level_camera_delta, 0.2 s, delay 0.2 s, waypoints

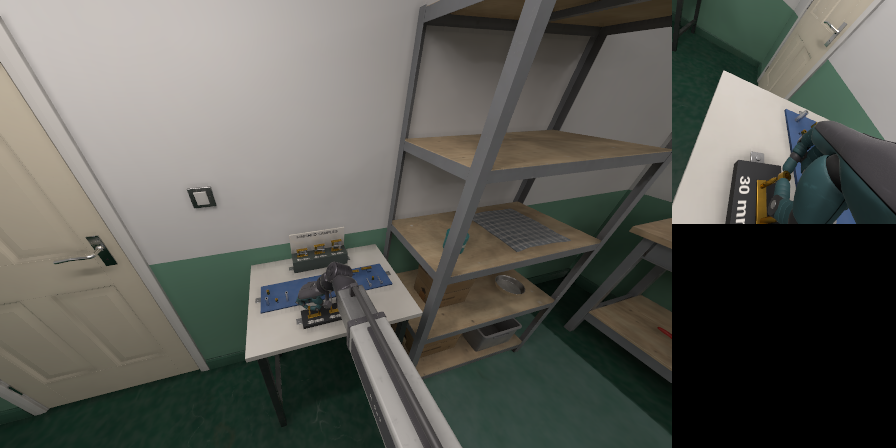R -99 729 548, 1 100 2, -97 0 25, 0, tips 17 36 104, 19 58 104, 7 33 73, -8 29 67, -17 31 59. Base. Camera 783, 0 53 85, 100 0 0

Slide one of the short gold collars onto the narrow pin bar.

R500500496499500500500t501504498i501497499m500500500r500500499l501499502 B500500500
